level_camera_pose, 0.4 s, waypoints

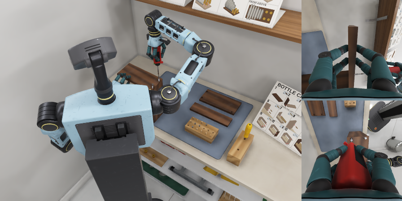R -31 827 1162, 2 100 -1, -61 0 -79, 16, tips 19 -16 129, 19 16 130, -19 18 130, -19 -18 129. L -222 991 1198, 57 -4 82, 5 -99 -9, 8, tips 19 13 130, 19 -12 130, -19 -12 130, -19 12 130. Base. Camera 1291, -6 71 71, 100 8 0
R492707540502600499439500421016t500500500i500500500m500500500r500500500 L445748550557496582505401491008t500500500i500500500m500500500r500500500 B500500500

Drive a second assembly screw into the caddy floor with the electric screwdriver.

R492707540501600499439500421001t498528484i504459471m503454461r503546461 L445747550557495582505401491000t500471483i500543461m500542468r500456460
